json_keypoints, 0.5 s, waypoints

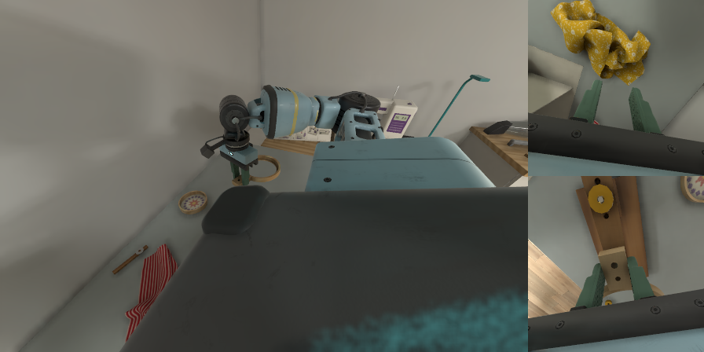R 320 -449 235, 0 1 -100, 93 -38 0, 31. L 391 267 217, 1 0 -100, 99 16 0, 38. Base. Head -70 40. Camera 112 -80 601, 26 -72 -65, -94 -34 0
{"right": {"points": [320.4, -450.0, 354.9, 296.6, -439.5, 234.9, 344.2, -458.9, 234.8]}, "left": {"points": [390.0, 266.9, 336.7, 419.4, 271.3, 216.9, 361.9, 261.8, 216.6]}, "base": [0.0, 0.0, 0.000], "head": [-1.228, 0.703]}

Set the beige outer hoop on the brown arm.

{"right": {"points": [320.4, -449.8, 347.7, 303.8, -442.4, 227.7, 337.0, -455.9, 227.6]}, "left": {"points": [390.0, 267.3, 337.0, 419.3, 271.3, 217.1, 361.7, 262.1, 216.9]}, "base": [-0.1, 0.3, 0.000], "head": [-1.225, 0.704]}
